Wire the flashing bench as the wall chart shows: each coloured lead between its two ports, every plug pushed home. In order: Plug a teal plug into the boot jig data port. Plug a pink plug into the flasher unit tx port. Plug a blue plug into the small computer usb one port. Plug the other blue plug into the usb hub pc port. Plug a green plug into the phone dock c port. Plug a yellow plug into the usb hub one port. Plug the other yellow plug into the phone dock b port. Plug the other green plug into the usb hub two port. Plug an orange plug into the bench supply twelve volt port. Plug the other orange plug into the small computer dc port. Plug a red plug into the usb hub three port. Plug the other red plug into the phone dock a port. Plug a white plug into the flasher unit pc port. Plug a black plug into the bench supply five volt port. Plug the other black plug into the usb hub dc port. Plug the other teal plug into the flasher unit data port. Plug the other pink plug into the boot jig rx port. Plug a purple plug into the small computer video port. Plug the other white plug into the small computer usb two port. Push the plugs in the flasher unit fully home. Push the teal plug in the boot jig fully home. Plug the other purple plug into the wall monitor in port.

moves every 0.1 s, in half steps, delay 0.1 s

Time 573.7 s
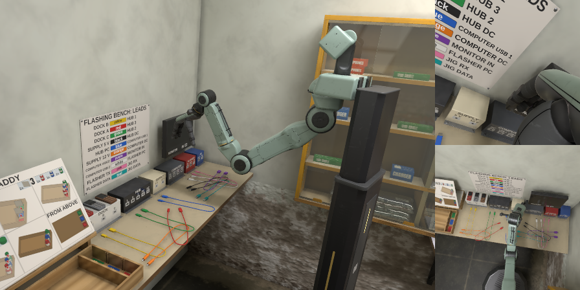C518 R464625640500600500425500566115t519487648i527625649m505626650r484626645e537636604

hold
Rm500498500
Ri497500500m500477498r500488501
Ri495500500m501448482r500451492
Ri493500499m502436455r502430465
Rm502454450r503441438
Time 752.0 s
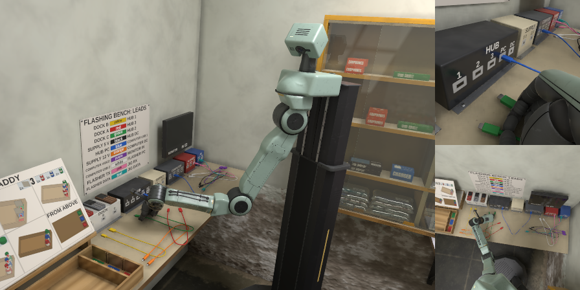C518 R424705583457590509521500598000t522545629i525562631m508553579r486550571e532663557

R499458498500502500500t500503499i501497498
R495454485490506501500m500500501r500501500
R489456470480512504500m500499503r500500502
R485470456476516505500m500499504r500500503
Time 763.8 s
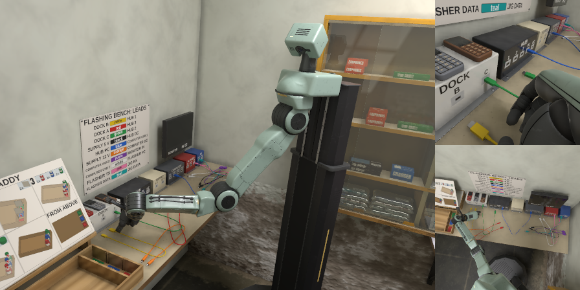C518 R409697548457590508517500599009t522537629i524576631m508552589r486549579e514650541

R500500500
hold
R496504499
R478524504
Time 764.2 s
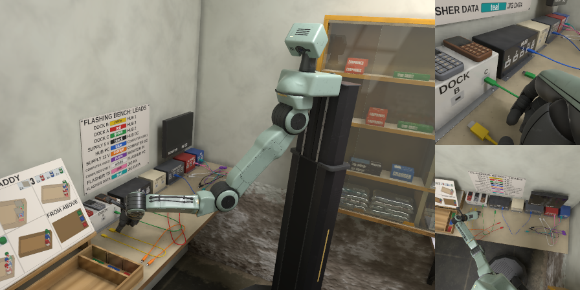C518 R409698548457590508517500598009t522537629i524576631m508552589r486549579e514650541

R467540508
R476540505
R492530500
R500514500
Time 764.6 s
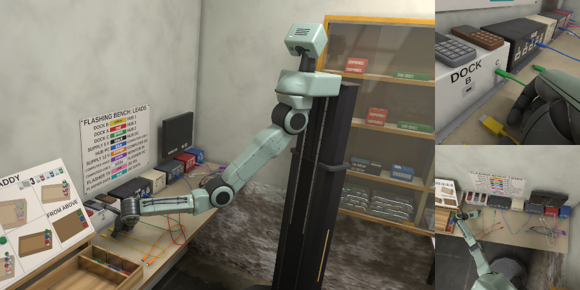C518 R404705549457590508517500598009t522537629i524576631m508552589r486549579e509646541

R502506499
hold
Rt499499501
hold
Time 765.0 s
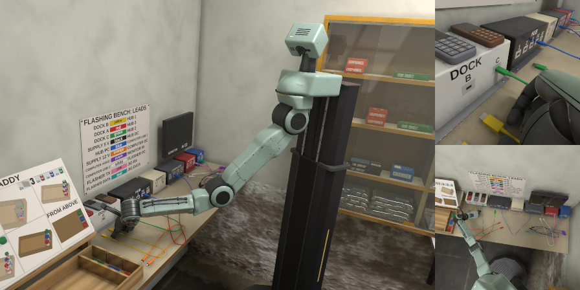C518 R404706549456590508517500598008t523537628i524576630m508552589r486549579e509646541

hold
Rt499502501i500498500
Rt499504500i500495500
hold
Ri500495500
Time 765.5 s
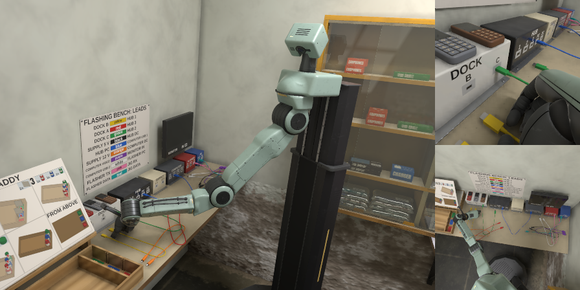C518 R404706549456590507517500598004t523539628i524573630m508552589r486549579e509646541

Ri500495501
hold
Rt499502501i500495500
Rt500503501i501495500
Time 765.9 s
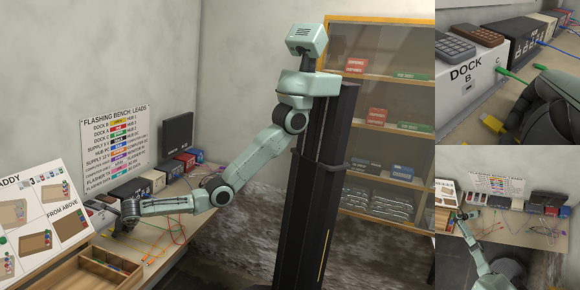C518 R404706549456590508517500598000t523541628i524568631m508552589r486549579e509646541

Rt500504501i501495500
Rt499504501
Rt499504500i500496499
Rt499504500i500499500
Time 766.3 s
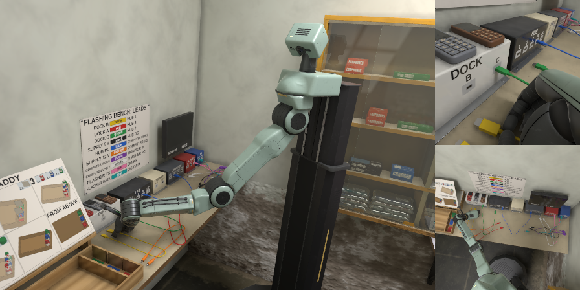C518 R404706549456590508517500598000t523545629i525563631m508552589r486549579e509646540

Rt499500500i500498499
Rt500503498i501496497m500500498r500500498
Rt500505497i501494496m500500496r500500496
hold
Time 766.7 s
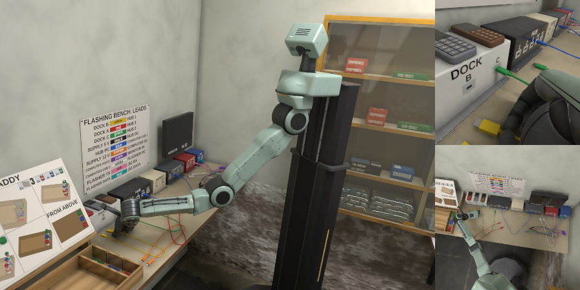C518 R404706549456590508517500598000t523545628i525563631m508552588r486549578e509646541

Rt500505498m500500496r500500497
Rm500500496r500500497
Rm500500496r500500497
Rm500500496r500501497
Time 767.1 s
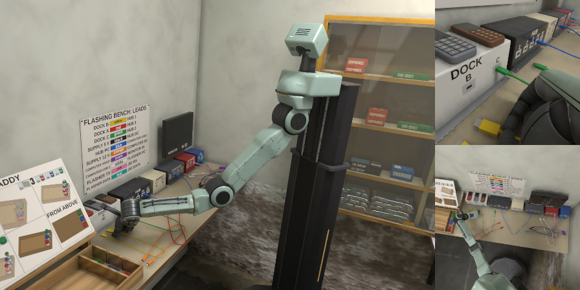C518 R404706549456590508517500598000t523545628i525563631m508552583r486549574e509646541

Rm500500496r500501497
R502504501
R502496501m500501497r500501497
R501484502
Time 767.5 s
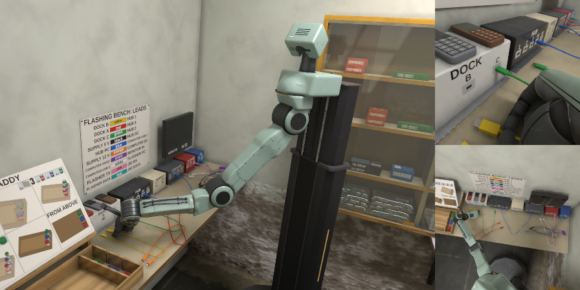C518 R404706549457590508517500598000t523545628i525563631m508553578r486550570e509646541

R498468501t500504498i501495497m500501498r500501498
R506458507500502500500t500503499i501497498m500501500r500501500
R524454530496508499500t500502499i501497499m500500502r500500502
R541456559492516500500t500503499m500499503r500499503
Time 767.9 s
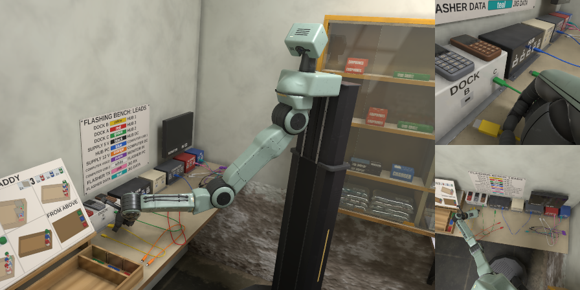C518 R405698551457590508519501598000t523545628i525562631m508554577r486551568e510647541

R554472582490520503500i501496498r500499502
R564492596490522503500t500504498
R568502601490522501500t500505498i500495497m500501499r500501498
R559504599488522502500m500501498
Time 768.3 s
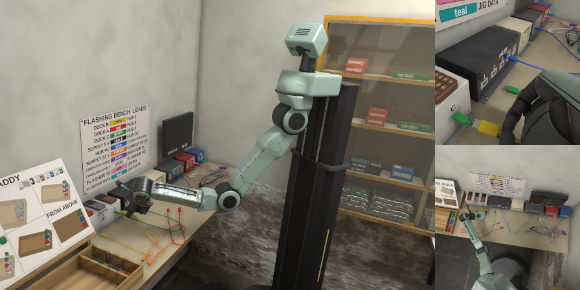C518 R417693569456590507533509594000t523545629i526562631m508553579r486550571e518655550

R519512586489524503500m500501497r500501498
R478518567492522502500t500506497r500501498
R469516543496514501500i501494497
R482510522
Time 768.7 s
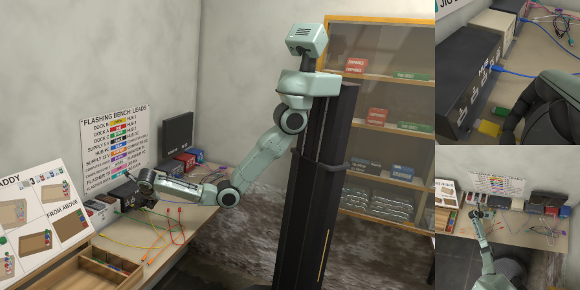C518 R419696586456589507547516587000t522545629i525562631m508554576r486552568e519656558

R494502508
R501498502t501505498i501495497
Rt501504499i501497498m500500501r500499501
R500502500t500503499m500499503r500499503
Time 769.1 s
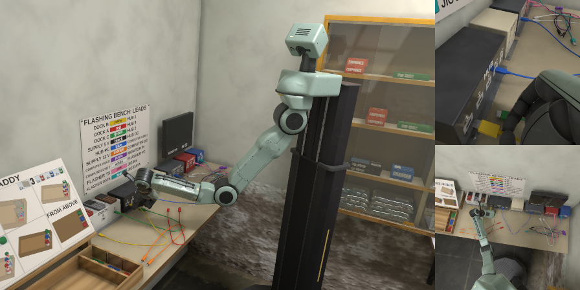C518 R417697588456589507548517586000t522545629i525562631m508554576r486552567e516655559

Rm500499504r500498504
Rt500503498
Rm500500502r500499502
hold
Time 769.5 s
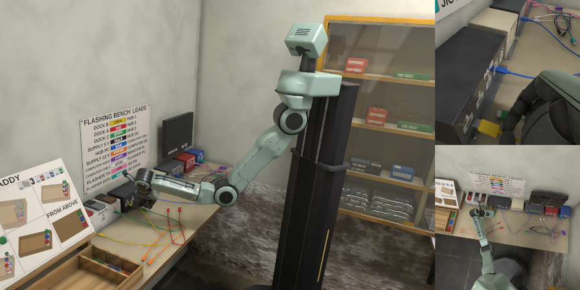C518 R417697588456589507548517586000t522545629i526562631m508553580r486550571e516655559

R496498501491496498500
R493496504482494497500
R493496504487496498500m500500501r500500501
R497498503496498499500
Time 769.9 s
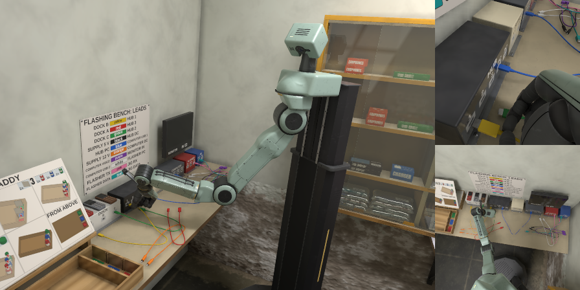C518 R416696588457590499546522586000t522545629i526562631m508553581r486550572e515654561

R495500504
R489500505
R489500505
hold
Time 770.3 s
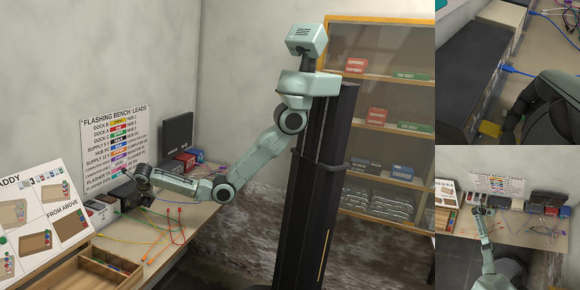C518 R415696589457590499545523586000t522544629i526562631m508553581r486550573e514653562

Rt501504498i500496497r500500499
Rt501505498m500500499
Ri501495497m500500497r500501497
R494500502t502507497i502493496
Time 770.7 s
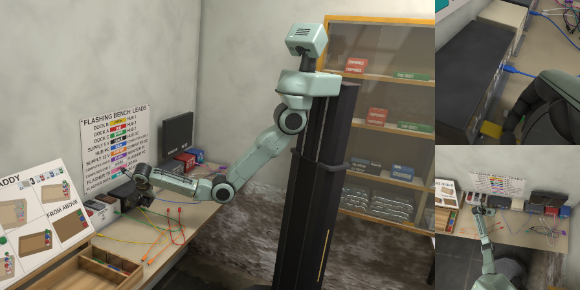C518 R414697589457590499545523586000t521544629i525562631m508553581r486550572e513653562

R491498505t502509496i502492495m500500497r500501497
R485498506i501491495m500501497r500501498
R481498506t502510495i501490494r500501498
R479498508
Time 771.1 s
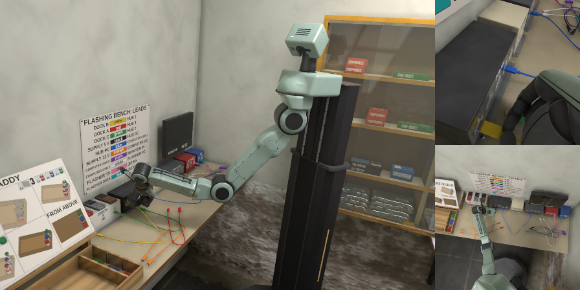C518 R413696589457590498545523586000t521545629i525562631m508554577r486551568e512652562

R478498511
R479498508
hold
hold
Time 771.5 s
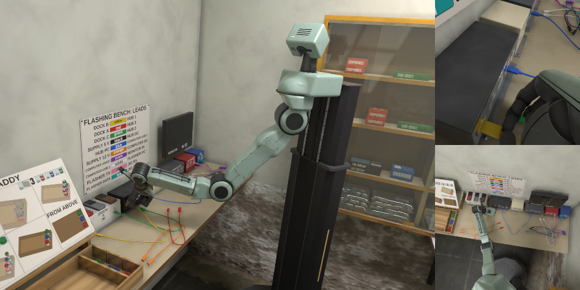C518 R413696590458591499545523586000t522545629i526563631m508554576r486552568e511651562

R490498503
R498498501t501507496i500494496m500499502r500499502
R500500500t501500498i500503498m500498508r500497507
Rt501495500i499511500m500500509r500498508
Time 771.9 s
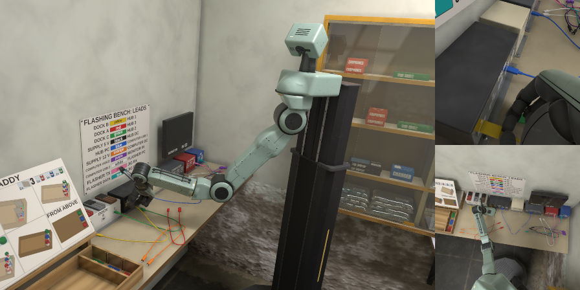C518 R413696590457590499545523586000t521545629i526562631m508553577r486551569e512652562

Rt501494500i498512500m500500507r500499507
R500500500t500494501i498510501m499500507r500499506
Rt500497500i499504500
Rt500499500i499500500
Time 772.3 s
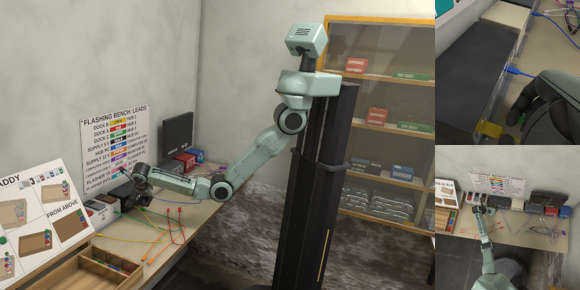C518 R412696590457590499545523586006t522539629i524575630m508552588r486548578e512651562

Ri500499500
hold
hold
hold
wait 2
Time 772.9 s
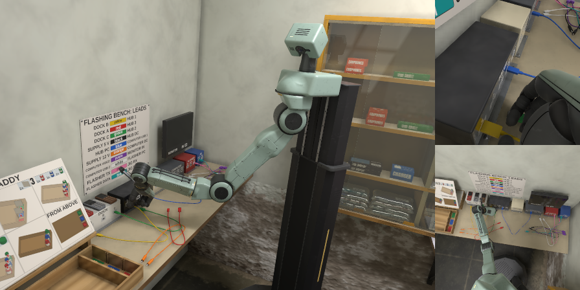C518 R413696590457590499545523586006t522538629i524575630m507552590r486548580e512651562

hold
hold
hold
hold
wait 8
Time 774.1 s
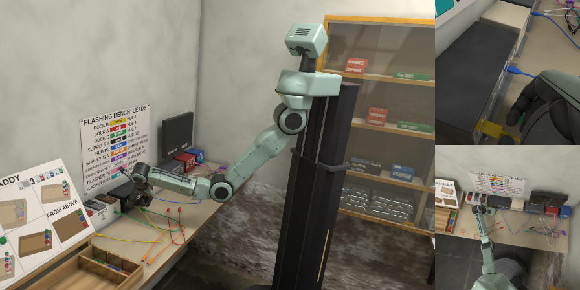C518 R413696590457590499545523586006t522538629i524575630m507552590r486548580e512651562

hold
hold
hold
hold
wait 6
